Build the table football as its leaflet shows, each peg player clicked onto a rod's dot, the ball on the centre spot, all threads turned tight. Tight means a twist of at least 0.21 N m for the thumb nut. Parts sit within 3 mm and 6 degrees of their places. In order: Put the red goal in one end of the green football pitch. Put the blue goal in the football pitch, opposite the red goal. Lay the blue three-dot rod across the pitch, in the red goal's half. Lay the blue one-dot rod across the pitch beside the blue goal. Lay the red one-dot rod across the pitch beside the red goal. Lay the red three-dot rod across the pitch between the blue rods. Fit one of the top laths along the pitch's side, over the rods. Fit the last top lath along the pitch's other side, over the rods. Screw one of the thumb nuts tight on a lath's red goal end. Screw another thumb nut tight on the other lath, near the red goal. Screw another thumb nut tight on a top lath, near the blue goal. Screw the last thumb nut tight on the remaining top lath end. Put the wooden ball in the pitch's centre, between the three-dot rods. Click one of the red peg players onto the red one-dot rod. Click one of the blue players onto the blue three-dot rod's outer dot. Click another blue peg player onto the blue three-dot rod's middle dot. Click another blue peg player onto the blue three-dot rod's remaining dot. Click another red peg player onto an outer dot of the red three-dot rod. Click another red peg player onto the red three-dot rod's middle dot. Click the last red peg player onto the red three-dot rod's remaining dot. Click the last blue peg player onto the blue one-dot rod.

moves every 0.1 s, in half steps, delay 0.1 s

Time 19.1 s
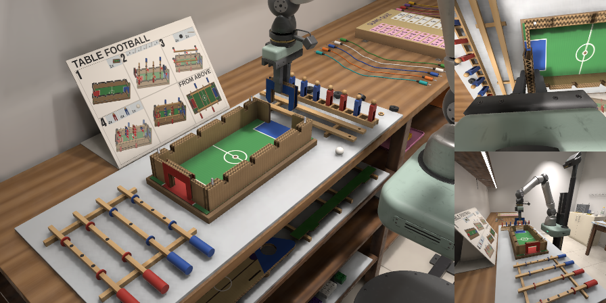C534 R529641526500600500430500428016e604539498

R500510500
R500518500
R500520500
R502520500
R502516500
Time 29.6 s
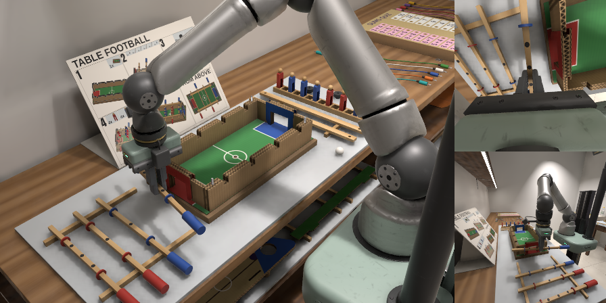C534 R456653444500600501585500553009e535556467

R535460549500596498500e546462469
R534478552500596498500e537472474
R534490554500596500500
R535498549500598500500
R535504549500598500500
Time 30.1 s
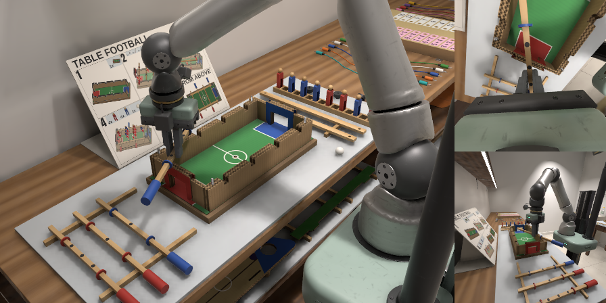C534 R465642458500600500594500466009e547545458

R534508552500596500500
R534510552500596500500
R534508552500596500500
R536508551500596500500
R536510551500598500500
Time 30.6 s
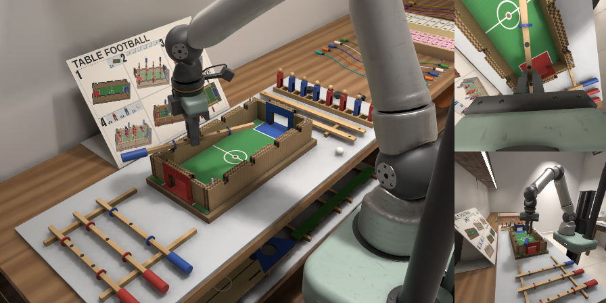C534 R475644472500600500529500404009e551541452

R533512550500596500500
R533514548502592500500
R531520544502584500500e503502508
R521526531500562500500
R513530520500538500500
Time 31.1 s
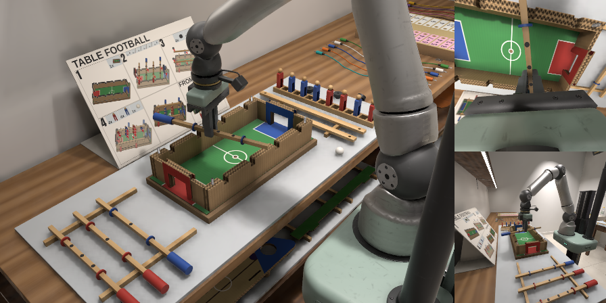C534 R484648485500600501444501417009e553541451

R505518507500516500500
R502506502500504500500
hold
R500500500
hold
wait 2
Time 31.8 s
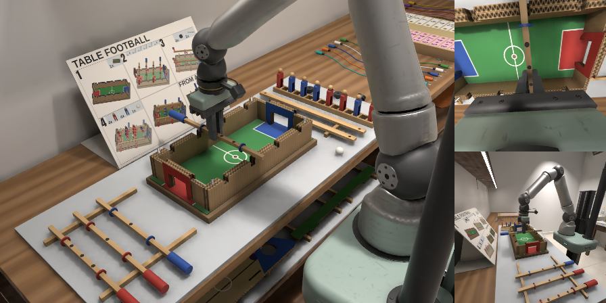C534 R486652488500600500430500428009e552542453

R500514500
R500526500
R500528500
R500522500
R500520500500502502500
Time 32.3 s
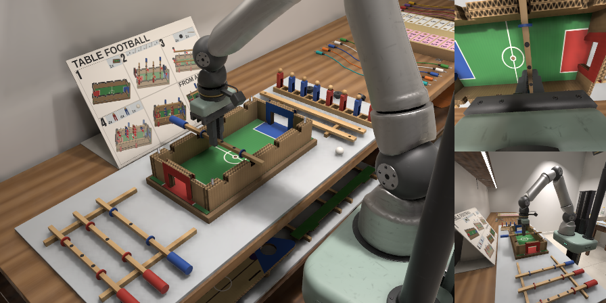C534 R486657488500600500431500428009e550543455

R500518500
R500510500500500500500
hold
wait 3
R500500500500500500513
hold
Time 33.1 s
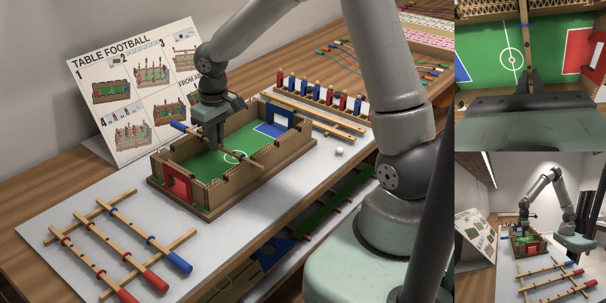C534 R486660488500600500430500429009e549544457

hold
hold
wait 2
R500480500
R497458496500496500500
R489440483500476500500
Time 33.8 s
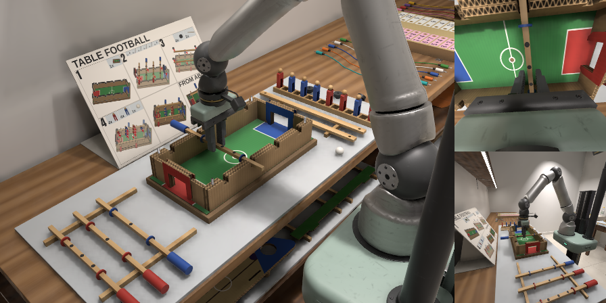C534 R486658488500600500430500429022e549543456

R477436469500452500500
R465450455500428500500
R457472444500412500500
R453490440500404500500
R455498438500404498503
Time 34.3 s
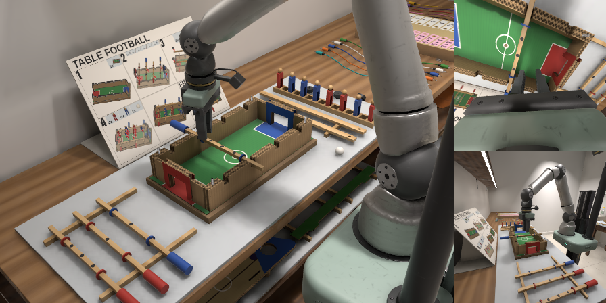C534 R478645478500600500475500403022e552540450

R455504438500404498500e479516523
R455508438500404500500
R455508440500404500500
R453508438500404500500
R453508440500404500500
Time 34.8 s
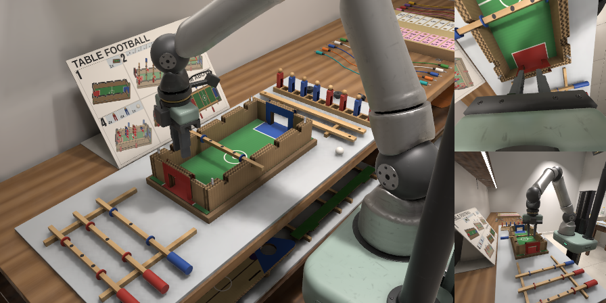C534 R467645463500600500554500416025e546545456

R455508440500406500500
R455510440498406500500
R455514438498404500500e454540529
R455518438500404502500e449544528
R455526440500404502503
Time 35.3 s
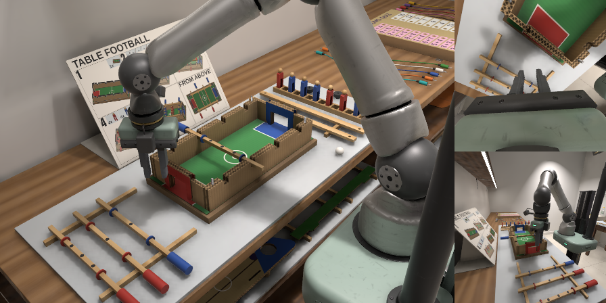C534 R453648444501600500600499501025e534553463

R457538444500410500500
R462550449500422500500
R477550467500450500500
R490540485500476502500
R495522497
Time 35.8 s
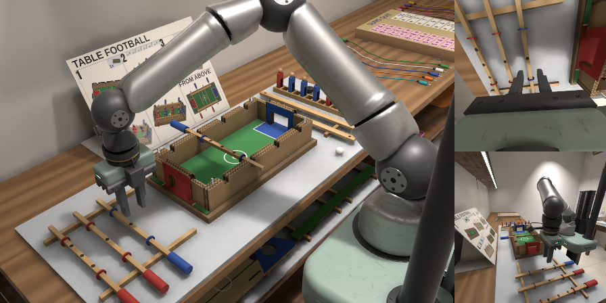C534 R444658431501600500574500567028e519567466

R498508498
hold
hold
hold
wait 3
R502514500
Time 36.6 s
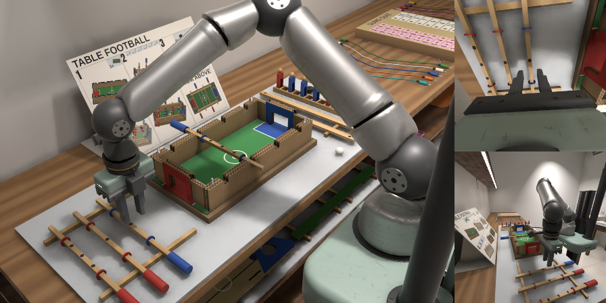C534 R443662430500600500570500571028e518568466

R502530500
R502540500
R502544500
R500536498
R500524498
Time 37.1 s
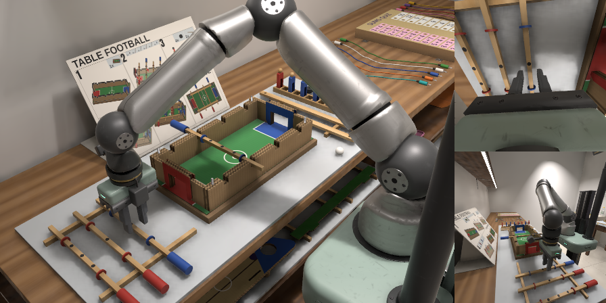C534 R443670430500600500570500571028e515571467

R500512500
hold
hold
R500498500500500500472
hold
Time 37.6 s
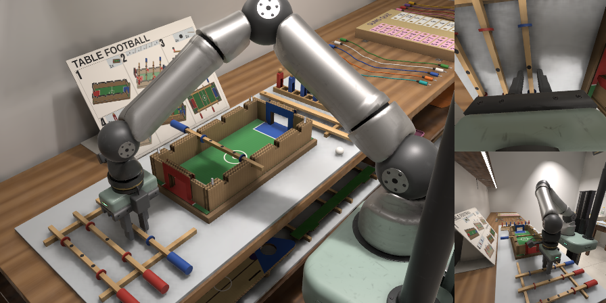C534 R443673430500600500570500571028e514572467

R500500500
hold
hold
hold
R500480502
R503458504500502500500
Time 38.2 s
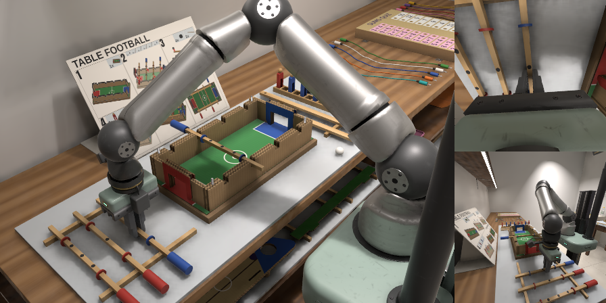C534 R443673430500600500570500571009e514572467

R509432509500510500500e531470502
R515414518500520498500
R532408538500536498500
R547416556500556500500
R561440574500574500500
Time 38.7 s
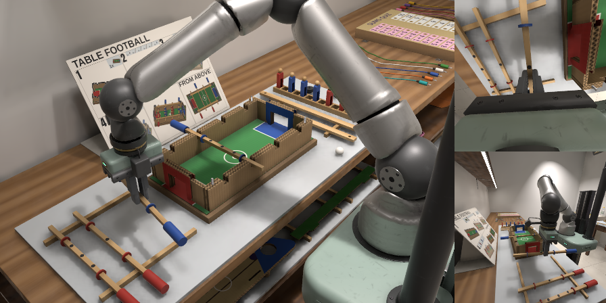C534 R448652436500600500584500554009e525562467

R571464583498584498500
R574484590498590498500
R576496592500592500500
R576502592500592500500
R576504592500592498500
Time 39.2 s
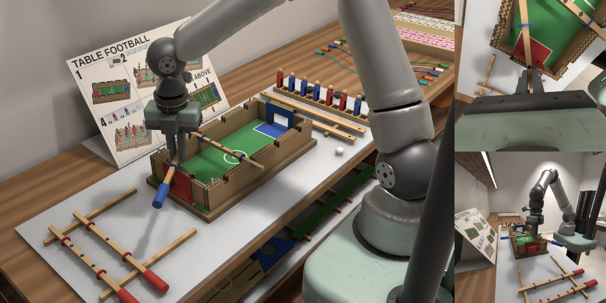C534 R468645460499600500597501475009e547547462

R576504594500592498500e546480481
R576502592500592500500
R576502592500592500500
R576502592500592498500
R576502592500590498500
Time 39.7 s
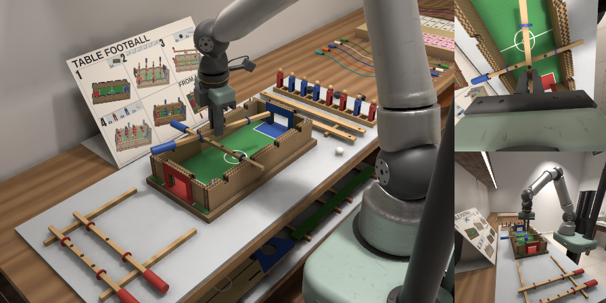C534 R489646486499600500541500409009e560541456

R576502592502590500500
R576502592502592500500
R576504592500592500500
R569510585500584500500
R559514572500572500500
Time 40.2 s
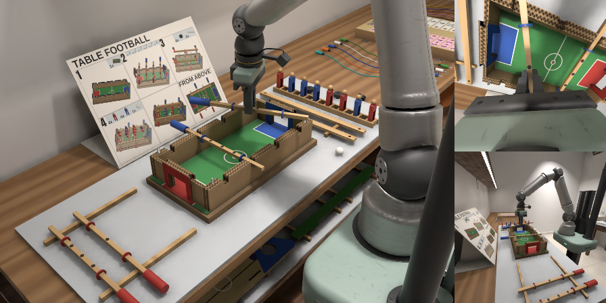C534 R509647511500600500457500410009e565540456

R539522549500548500500e508512527
R522528525500526500500e504512526
R508518511
R502506502502502500500
hold
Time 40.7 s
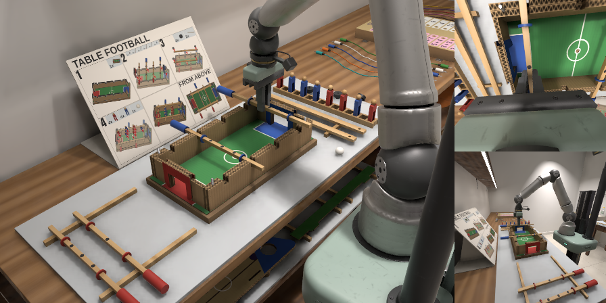C534 R517652520499600500430500428009e566543463

hold
hold
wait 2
R498512500
R498526500
R500528500
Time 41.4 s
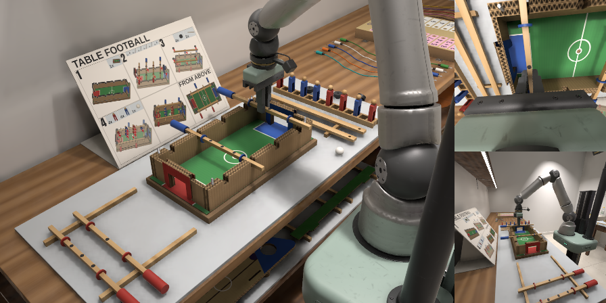C534 R517654520500600500430500428009e566543463

R500520498500500500500
R500518498
R500516500
R500510502
hold
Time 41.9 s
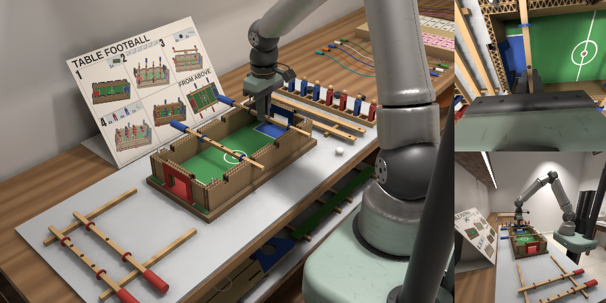C534 R517659520500600500430500428009e564545466

hold
R500500500
R500500500500500500513
hold
hold
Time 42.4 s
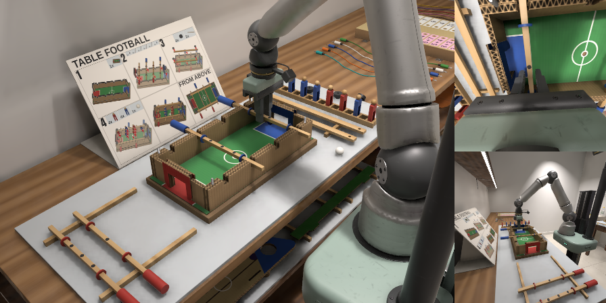C534 R517659520500600500430500428022e564545466

hold
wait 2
R500482500
R498460498
R488438486
R471430466
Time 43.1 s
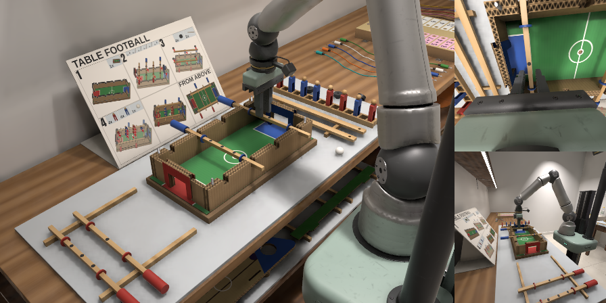C534 R517654520500600500430500429022e565544464

R449446441
R434470421
R424488410
R422498408
R422506410e478500487
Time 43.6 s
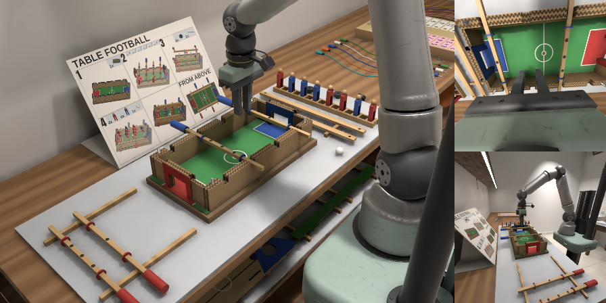C534 R500643500500600500430500428022e562539452

R424508410500500500503e475502492
R424508410e469504492
R422506408e465506495
R422506410
R424506410
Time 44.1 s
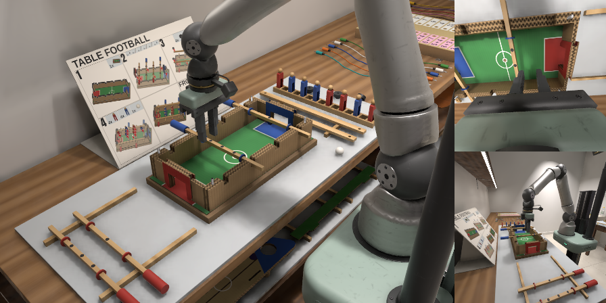C534 R481645478501600500430501429025e553540449

R424508408
R422506410
R422506410
R424506408
R424508408
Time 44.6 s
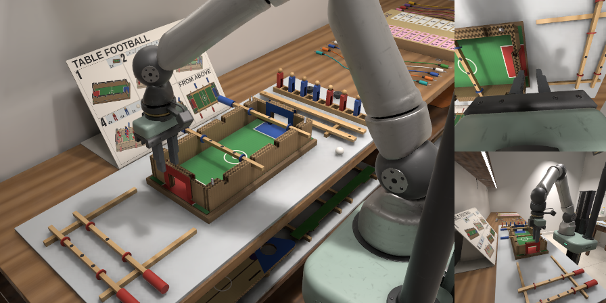C534 R458647450501600500430501429025e539544448

R422510410
R425516412e432536488
R427524414e431542486
R437540426
R451552440
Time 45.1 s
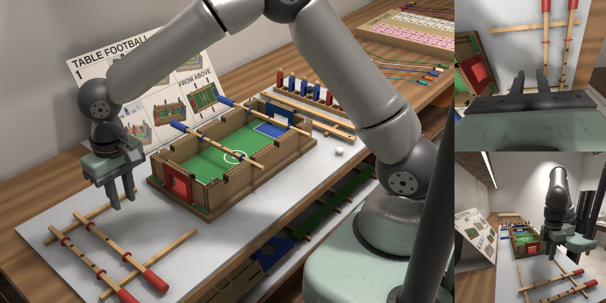C534 R438652426501600500430501429025e520554443

R471548464
R486538484
R497522496
R500508500
hold
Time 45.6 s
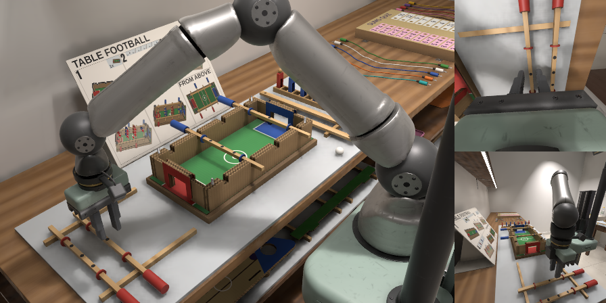C534 R432662419501600500430501428025e510562440

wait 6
R500500502
hold
hold
hold
R502514500
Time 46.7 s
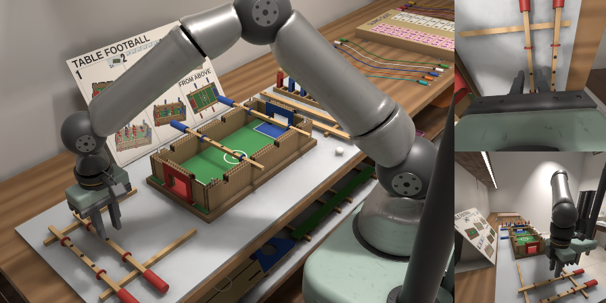C534 R432662419500600500430501428025e510561440

R502530500
R500542500
R500544500
R500536502
R500524500
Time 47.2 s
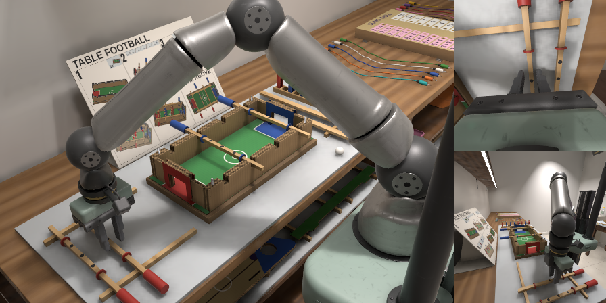C534 R433671420501600500430501429025e507564440

hold
R500504500
R500500500
R500500500500500500475
hold
hold
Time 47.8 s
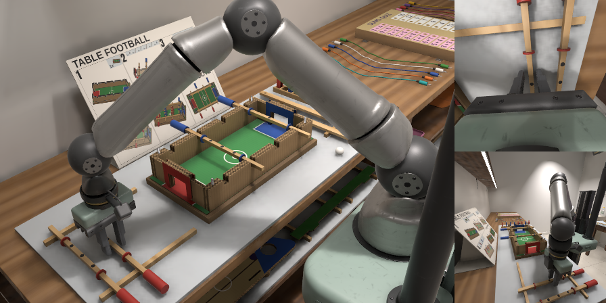C534 R433673420501600500430501428017e506566440

hold
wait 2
R505480503
R512458510
R528438528
R548432550
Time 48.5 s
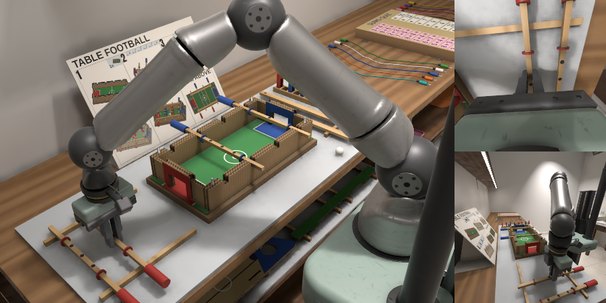C534 R434669421500600500430500428009e508563441

R567438569e579444531
R578448580
R583458585
R587464584
R587468586
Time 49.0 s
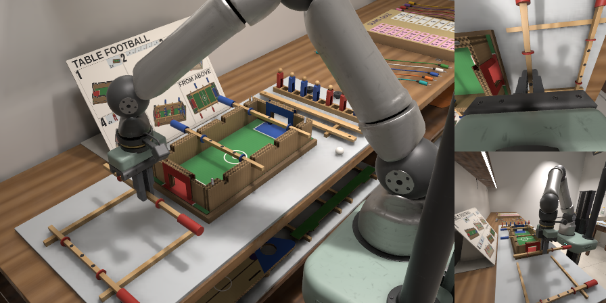C534 R452653439500600500430500428009e530548446

R585470587500500500500
R581484583
R573502574
R547520548
R524530523
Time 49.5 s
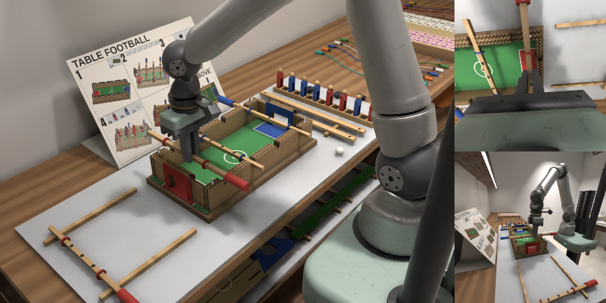C534 R474648462499600500430500428009e549540446

R507522509
hold
R500500500
hold
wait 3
R500512500
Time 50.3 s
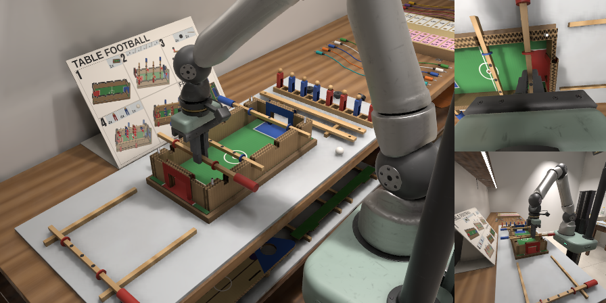C534 R477652465500600500430500428009e549540447

R498526500e491510520
R498528502
R500522502
R500518498
R500518498
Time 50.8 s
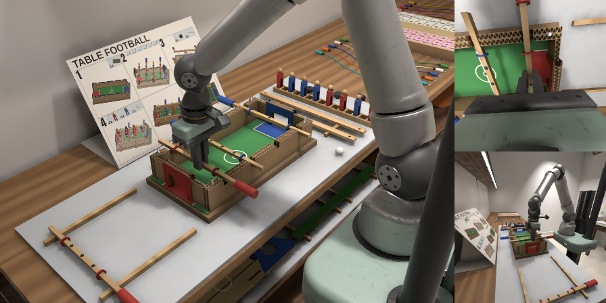C534 R477657465500600500430500428009e547542451

hold
hold
R500500502
hold
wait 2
R500500500500500500513
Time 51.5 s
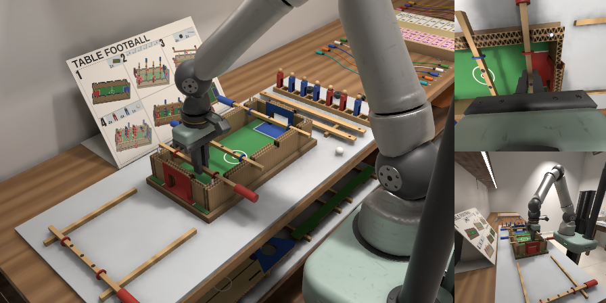C534 R477660465500600500430500428009e546543452

hold
hold
hold
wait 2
R500482500
R500460498
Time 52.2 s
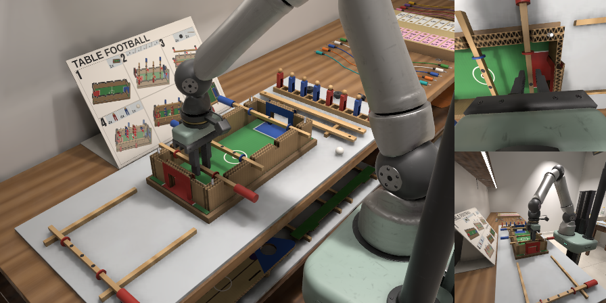C534 R477659465500600500430500428022e546543452

R495436495
R484426484
R457452458
R433492431
R419518419
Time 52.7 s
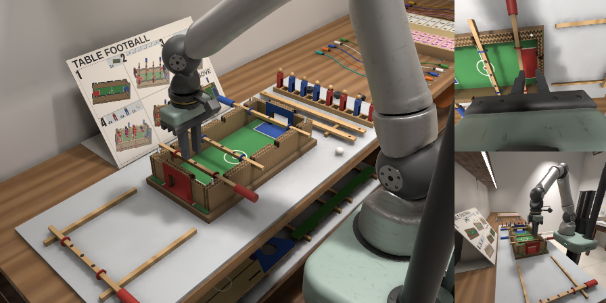C534 R471645459500600500430500428022e549540446

R419526417500500500503
R419528419
R419528419e423540501
R419528419
R421530418
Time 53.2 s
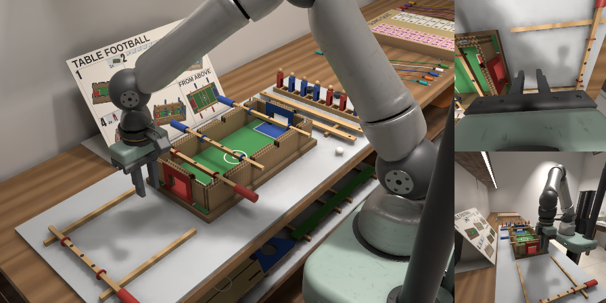C534 R448652436500600500430500429025e529549446

R421528418
R422528420
R427526428
R436522435
R453516452
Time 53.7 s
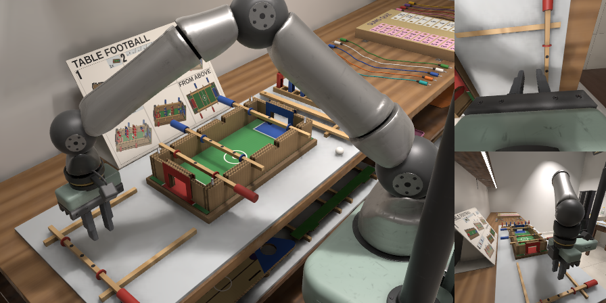C534 R428660415501600500430501429025e508562439

R469512468
R484506484
hold
hold
hold
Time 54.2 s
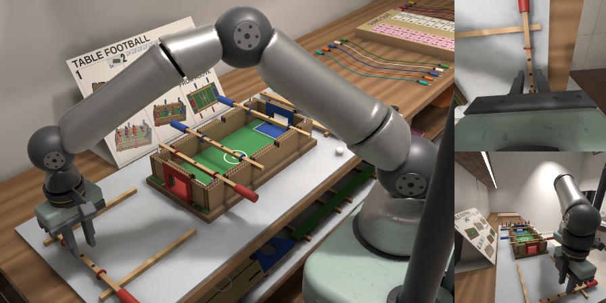C534 R422662408500600500430500429025e502569434

hold
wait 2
R500514500
R500530500e491514509
R500542500
R500542500
